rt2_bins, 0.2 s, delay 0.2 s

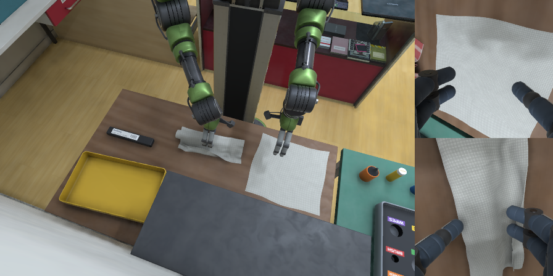R 310 -24 45, 14 0 -99, 99 -1 14, 49, tips 0 -32 145, 12 34 146, -12 34 147. L 303 233 98, 43 0 -90, -90 0 -43, 65, tips 0 41 145, 12 -40 147, -12 -40 146. Base. Camera 763 120 902, -45 -16 -88, -29 96 -2

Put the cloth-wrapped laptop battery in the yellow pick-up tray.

0 128 128 123 128 128 128 147 128 128 128 128 128 128 128 128 128 132 124 128 129 122 128 104 128 128 128 128 128 128 128 127 128 128 128 128
